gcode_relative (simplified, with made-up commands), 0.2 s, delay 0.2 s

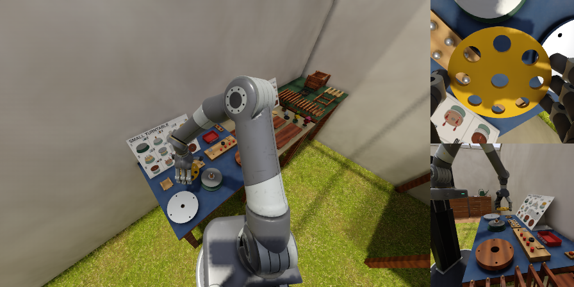R 471 277 948, 0 1 -100, -98 19 0, 127, tips 0 -79 176, 30 65 178, 0 72 178, -30 64 178. Base. Camera 18 150 1703, 66 -6 -75, -9 -100 0

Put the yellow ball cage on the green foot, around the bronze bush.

G91 G1 X0.8 Y-42.6 Z-1.3 A0.0 B0.0 C0.0 S112.9
